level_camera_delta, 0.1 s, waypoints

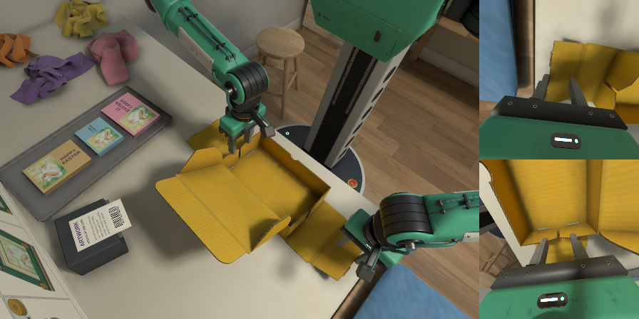R 32 631 472, -1 100 -1, -72 -1 -69, 46. L 285 662 203, -6 100 5, -69 -8 72, 42. Base. Camera 710, 4 83 55, 100 -5 0

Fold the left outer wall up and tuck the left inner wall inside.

R502515502502500497501 L492494507501500501498 B500500499
